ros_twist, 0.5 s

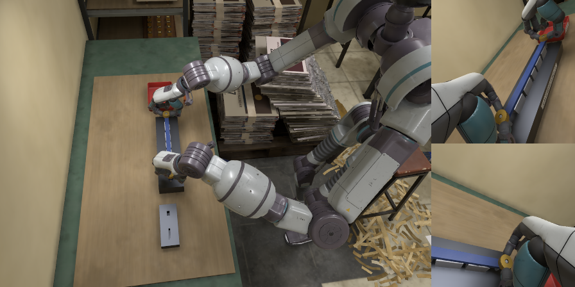R 761 -139 83, 0 0 -100, 93 -36 0, 10, tips 17 35 132, 26 79 134, 9 54 85. L 771 152 82, 0 0 -100, -78 62 0, 12, tips 29 -35 133, 26 -81 136, 9 -55 83. Camera 775 793 1126, -14 -59 -80, -99 16 6

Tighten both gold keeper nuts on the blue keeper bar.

right_twist: {linear: {x: 0.004, y: -0.003, z: 0.000}, angular: {x: -0.01, y: -0.01, z: 1.89}}
right_gripper: {position: 0.014}
right_thumb: {thumb_x: 0.011, thumb_y: 0.004, thumb_z: 0.002}
right_index: {index_x: -0.002, index_y: 0.014, index_z: 0.005}
right_middle: {middle_x: 0.000, middle_y: 0.002, middle_z: 0.018}
left_twist: {linear: {x: -0.003, y: -0.004, z: 0.001}, angular: {x: -0.02, y: 0.00, z: 1.88}}
left_gripper: {position: 0.010}
left_thumb: {thumb_x: -0.008, thumb_y: -0.004, thumb_z: 0.000}
left_index: {index_x: 0.001, index_y: 0.003, index_z: -0.001}
left_middle: {middle_x: -0.002, middle_y: 0.000, middle_z: 0.021}
